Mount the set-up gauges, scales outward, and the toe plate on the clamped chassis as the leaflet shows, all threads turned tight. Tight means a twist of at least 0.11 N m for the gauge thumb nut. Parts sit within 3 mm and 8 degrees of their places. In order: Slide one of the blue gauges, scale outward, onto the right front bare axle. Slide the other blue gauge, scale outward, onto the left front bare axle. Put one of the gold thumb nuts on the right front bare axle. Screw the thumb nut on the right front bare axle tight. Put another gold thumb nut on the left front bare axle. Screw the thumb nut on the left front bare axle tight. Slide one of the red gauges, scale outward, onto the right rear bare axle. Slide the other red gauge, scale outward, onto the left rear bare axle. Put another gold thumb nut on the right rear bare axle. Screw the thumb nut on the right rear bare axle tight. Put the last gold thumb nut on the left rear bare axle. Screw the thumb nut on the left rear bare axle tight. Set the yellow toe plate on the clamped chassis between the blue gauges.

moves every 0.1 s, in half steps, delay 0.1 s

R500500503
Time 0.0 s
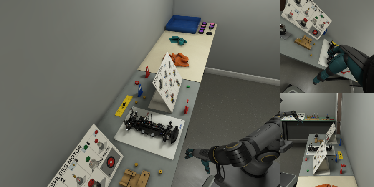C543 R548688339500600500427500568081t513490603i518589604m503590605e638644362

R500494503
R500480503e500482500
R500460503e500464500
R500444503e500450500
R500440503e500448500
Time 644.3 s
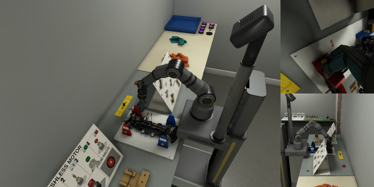C543 R480754476433572482573561469005t513528604i513553606m505536560e538650457

R501498502498500496500m500500497
R499498503494500487500
R500496504489500472500m500500497
R496496506480500454500
R494496507475500437500
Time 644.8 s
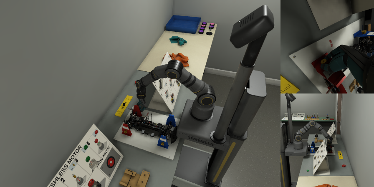C543 R479754475438576479577554467004t513528604i516553606m505536558e537652457

R493496508471500430500t503521491m500500497
R492496506472500431500
R494496505476500445500
R495496504483498459500t502515495i500479492
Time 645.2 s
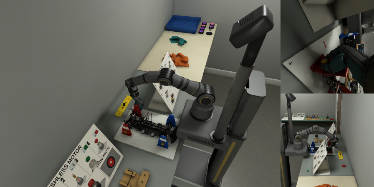C543 R479754476471590466591515461004t513529604i516554606m505536554e527671463

R499498503490498478500t501505499i499493498
Rt500499500i501500500m500500501
Rt501499500i502501500
Rt501499500i501501500
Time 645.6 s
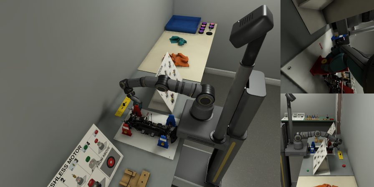C543 R479754476488590459592495462006t512528604i515555606m505536554e524686469

Rt500498500i501502500
Rt500495500i501505500m500500501
Rt500493500i499505499m500500504
Ri497502499m500500505
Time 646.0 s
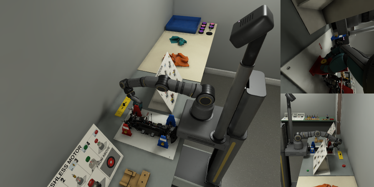C543 R479754476488590459592495462012t512523604i516559606m505536555e524686469

Rm500500505
Rm500500504
R503498501504500509500
R506498499509500520500
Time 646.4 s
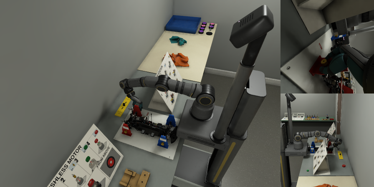C543 R479754476488590459592495462016t512519604i513560605m505536561e524686469

R508496498516500539500
R513498498524500555500
R513500498527500567500e551368445
R514502496529500570500t500502500i499497500
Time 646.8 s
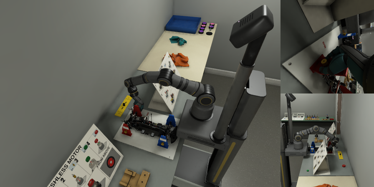C543 R479754476464588468590523462017t512519604i513560605m505536562e527670463

R510504498526500561500t500504500i499495500
R506504499521502545500t500504500i500495500
R504502500513502527500t500504500i500494500
Rt500504500i501494500
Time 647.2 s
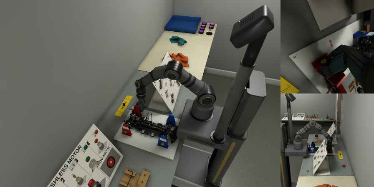C543 R479754476435574481575558468011t513523604i513556606m505536562e536652457

R501500502i500499499
Rt500503500i500500499
Rt500504500
Rt500499500i500498500
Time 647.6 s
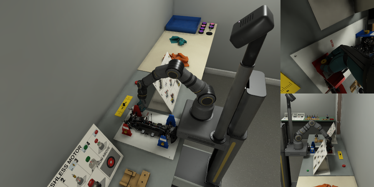C543 R480754476433572482573560469007t513526604i513554606m505536562e538651456

Rt501507498i502489498m500500499
Rt502516494i503481493m500500497
Rt502521492i504477491
R499498503499500498500i504479491m500500497
R499498503494500487500t502521492i504478491m500500497
R499496503490500474500
R496496506480498454500m500500497
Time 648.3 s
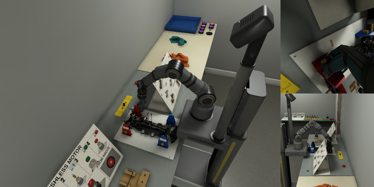C543 R479754475435573481575558468004t513528604i516553605m506536558e537651456

R494494507475500437500
R492496506471500430500
R491498504472500431500t504520492m500500498
R491500504476500445500
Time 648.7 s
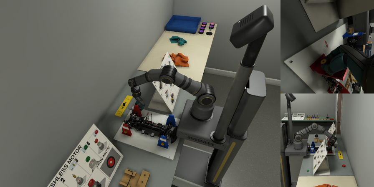C543 R479754476462587470589526462004t511528604i514553606m506536555e529665460

R493500503483498459500
R496502502490500478500m500501499
hold
hold
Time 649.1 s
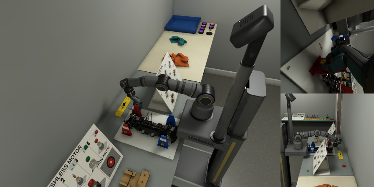C543 R479754476487591460592496461003t511529603i514554606m506537553e524685468

Rt506518493i503477490
hold
Rt505514495i502482493
Rt502505499i502494499
Rt500499500i501501500
Rt500499500i501501500
Rt500498500i500501500
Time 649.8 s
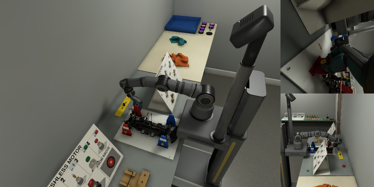C543 R479754476488590459592495461006t511528603i513555606m506537553e524686468

Rt500498500i500502500
Rt501494500i501505499m500500501
Rt501492501i500504500m500499505
Rt501491501i499502500m500499506
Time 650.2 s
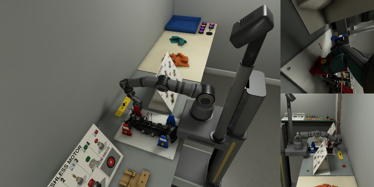C543 R479754476488590459592495461012t511524603i514559605m506537554e524686468

Rt501496501m500499506
R500498500501500502500m500500504
R503498501504500509500m500501503
R506498499509500520500t500501500m500500502
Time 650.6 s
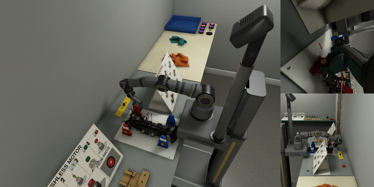C543 R479754476487590459592496461017t513518605i513560606m506536561e524685468

R510498498516500539500m500500501
R512498497522498556500
R513500498527498567500
R513502498531500570500t500503500i500496500
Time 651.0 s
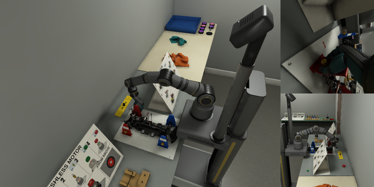C543 R479754476459586470588529463017t513519605i513560606m506536562e529664460

R510504498526502561500t500505500i500494500
R508504498521500545500t500505500i500494500
R504502500512500525500t500505500i500493500
Rt500504500i500498500
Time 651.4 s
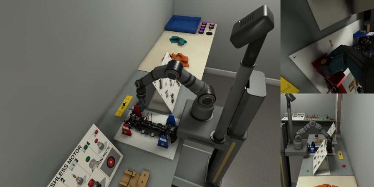C543 R480754476435574480575558468010t513524605i513555606m506536562e537652457

R498500501502500504500t500504500i500499499
Rt500505500
Rt500504499i501490498
Rt501512496i503481495m500500498
R501500502t502520491i505474490m500500497
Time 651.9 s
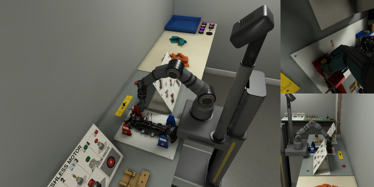C543 R480754476433572481574560469005t513527605i513553606m506536561e538651457

R501500502499500498500t502522491i505474489
R499498503494500487500m500500497
R499496503489500472500
R495494504480500454500m500500497
R494494505475500437500
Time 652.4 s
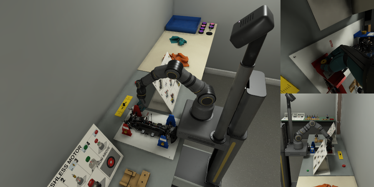C543 R480754476438576479578554468005t512527604i513552606m506536558e536653457

R492496506471500430500
R489496505472500431500m500500497
R491498504476500445500
R492500502484500461500t503516494i503481493m500500499
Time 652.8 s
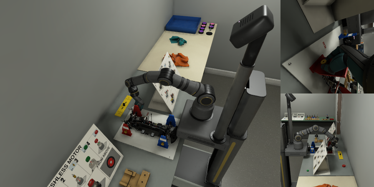C543 R479754476472590466591514462004t511528604i513553606m506536555e526671463

R496502500490500478500t501505499i501493498m500500501
Rt501499500i500501500m500500502
Rt501498501
Rt501497500i500501499
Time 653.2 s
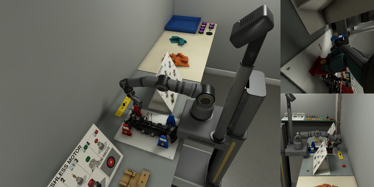C543 R479754476489591459592494461006t511527604i512555606m506536555e524686469

Rt500497500i500501500
Rt500494500i500505500m500500501
Rt500491500i500506499m500500504
Rt500491500i500504499
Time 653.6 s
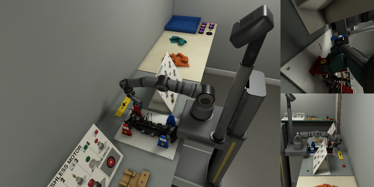C543 R479754476488590459592494462010t512524604i512557606m506537556e524686469

Rt500493500i500501500m499500504
R501500502501500502500m499500503
R503500501504500509500t500498500i500499500
R504498500508500523500t500501500
